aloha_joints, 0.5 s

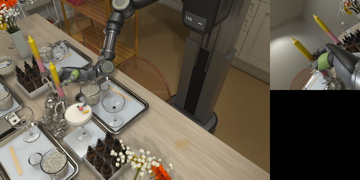R joints 65 42 80 71 -40 59 37, 691 -210 943, 92 38 3, 37 -92 13, 15, tips 21 37 113, 27 69 114, 6 66 117, -11 64 113, -28 75 99. Torso joints 787. Camera 938 450 1587, -49 -48 -73, -70 71 0
[1.142, 0.734, 1.391, 1.245, -0.703, 1.029, 0.637, 0.18, 0.021, 0.037, 0.113, 0.027, 0.069, 0.114, 0.006, 0.066, 0.117, -0.011, 0.064, 0.113, -0.028, 0.075, 0.099, 0.787]

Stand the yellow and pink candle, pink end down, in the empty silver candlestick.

[1.141, 0.734, 1.389, 1.246, -0.699, 1.028, 0.629, 0.18, 0.021, 0.036, 0.113, 0.027, 0.071, 0.114, 0.006, 0.067, 0.117, -0.011, 0.065, 0.113, -0.028, 0.075, 0.099, 0.787]
